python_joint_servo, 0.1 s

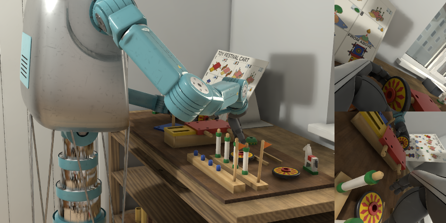R joints 32 46 -47 104 54 -48 -36, 481 -196 831, 32 -12 -94, 34 94 0, 94, tips 15 -8 124, 21 101 126, 4 102 125. L joints 22 11 3 54 101 -61 -23, 524 150 824, 0 -98 -18, -100 0 0, 74, tips 15 -3 124, 21 -92 126, 4 -92 125. Torso joints 335. Base. Camera -366 -1599 1307, 38 90 -23, 92 -38 2
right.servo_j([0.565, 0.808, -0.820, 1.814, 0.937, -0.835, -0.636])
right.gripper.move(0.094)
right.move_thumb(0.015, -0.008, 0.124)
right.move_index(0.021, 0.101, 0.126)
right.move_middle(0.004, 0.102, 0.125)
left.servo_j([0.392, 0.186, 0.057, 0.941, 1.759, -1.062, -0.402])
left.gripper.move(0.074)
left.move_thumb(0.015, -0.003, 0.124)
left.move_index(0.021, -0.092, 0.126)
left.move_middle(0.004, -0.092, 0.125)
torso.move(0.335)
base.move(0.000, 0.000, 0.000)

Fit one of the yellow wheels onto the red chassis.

right.gripper.move(0.095)
right.move_thumb(0.015, -0.008, 0.125)
right.move_index(0.021, 0.102, 0.126)
right.move_middle(0.004, 0.102, 0.126)
left.servo_j([0.394, 0.179, 0.056, 0.936, 1.756, -1.057, -0.404])
left.gripper.move(0.059)
left.move_thumb(0.015, -0.022, 0.124)
left.move_index(0.020, -0.080, 0.126)
left.move_middle(0.004, -0.086, 0.125)
